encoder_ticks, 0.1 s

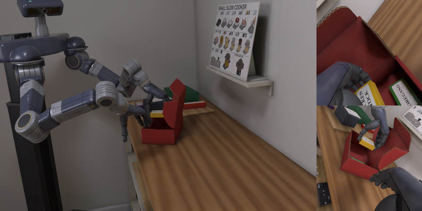R joints 55 64 -56 72 95 -88 -61, 536 -267 986, 6 17 -98, 34 93 18, 96, tips 15 -12 123, 21 105 124, 4 106 125, -13 107 122, -28 104 102. L joints 3 60 -53 82 19 -95 50, 569 -10 977, 0 0 -100, -100 0 0, 64, tips 16 -5 125, 21 -85 126, 4 -84 125, -13 -83 122, -28 -90 109. Torso joints 580. Base. Camera 933 -1383 1421, -25 93 -28, 97 24 -6
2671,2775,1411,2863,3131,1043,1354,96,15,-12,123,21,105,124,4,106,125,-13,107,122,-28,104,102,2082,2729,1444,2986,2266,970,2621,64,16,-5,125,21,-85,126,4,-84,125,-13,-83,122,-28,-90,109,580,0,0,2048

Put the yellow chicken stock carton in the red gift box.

2671,2775,1411,2862,3131,1043,1354,96,15,-11,123,21,106,124,4,107,125,-13,107,122,-28,104,102,2083,2724,1441,2983,2263,976,2622,50,14,-17,125,21,-79,126,4,-80,125,-12,-81,122,-27,-91,109,580,0,0,2048
